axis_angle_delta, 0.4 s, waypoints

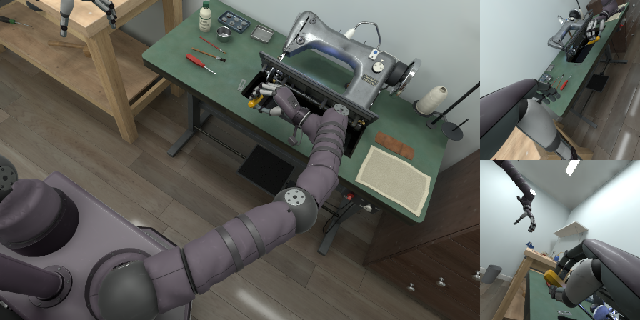R 710 -100 884, -1 81 -58, 20 57 80, 16, tips 14 25 140, 21 56 141, 4 55 140, -14 52 136, -27 53 121. L 519 378 1024, 0 0 -100, -88 48 0, 114, tips 15 25 137, 21 -109 140, 4 -110 141, -13 -110 136, -28 -109 119. Camera 80 -315 1646, 47 16 -87, 53 -84 14

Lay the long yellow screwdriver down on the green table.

right position: -0.1 0.2 0.2; rotation: -0.97 0.19 -0.18 0.5; gripper: 0.1; thumb: -0.2 3.2 -1.1; index: -0.1 -1.6 -0.7; middle: 0.1 -1.3 -0.7; ring: 0.0 -0.3 -0.1; little: 0.0 0.1 0.0
left position: 0.0 0.0 0.0; rotation: 0.22 -0.34 0.91 0.1; thumb: 0.0 0.0 0.1; index: 0.0 0.0 0.0; middle: 0.0 0.0 0.0; ring: 0.0 0.0 0.0; little: 0.0 -0.2 -0.1
